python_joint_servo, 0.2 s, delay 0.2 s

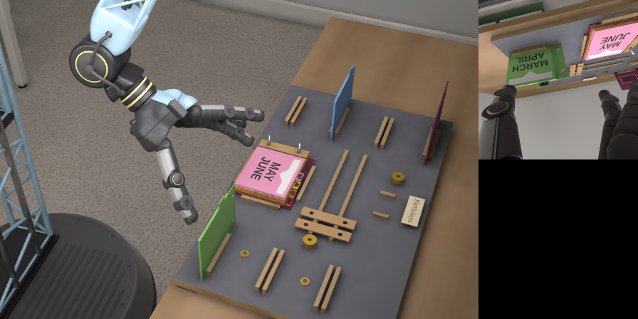R joints 1 73 -17 134 -12 -73 -60, 573 -139 167, 71 -6 -70, 27 95 19, 152, tips 0 -93 176, 30 125 157, 0 91 178, -30 124 157. Torso joints 851. Camera 867 -978 1002, -21 71 -67, 96 28 -1
arm.servo_j([0.019, 1.274, -0.290, 2.331, -0.214, -1.278, -1.055])
arm.gripper.move(0.152)
arm.move_thumb(0.000, -0.093, 0.176)
arm.move_index(0.030, 0.125, 0.157)
arm.move_middle(0.000, 0.091, 0.178)
arm.move_ring(-0.030, 0.124, 0.157)
torso.move(0.851)

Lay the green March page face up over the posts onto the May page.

arm.servo_j([0.013, 1.427, -0.372, 2.296, -0.175, -1.552, -1.211])
